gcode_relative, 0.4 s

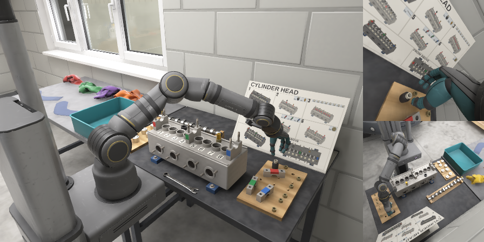R 576 -309 874, 0 0 -100, 94 -34 0, 33, tips 13 17 105, 20 62 106, 5 61 105. Base. Camera -276 -609 1433, 66 61 -44, 66 -75 -5

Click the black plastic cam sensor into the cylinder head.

G91 G1 X-0.6 Y1.0 Z-8.4 A0.0 B0.0 C0.0 S26.5
M100 (thumb) -0.5 6.0 0.5
M100 (index) 0.0 -3.9 0.0
M100 (middle) 0.0 -3.4 0.3
